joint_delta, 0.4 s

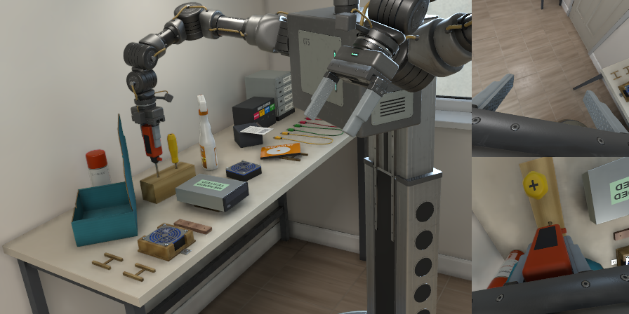R joints 109 56 -124 94 -70 9 99, 505 -471 974, 0 0 -100, -47 88 0, 42. L joints 32 120 1 143 -63 10 -32, 373 459 1256, 64 3 -76, 2 -100 -2, 110. Torso joints 786. Base. Camera 790 1183 1520, -30 -88 -35, -93 36 -10

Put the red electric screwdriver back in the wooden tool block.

R460499501492531478498490 L503499498500499500499500 B500500500
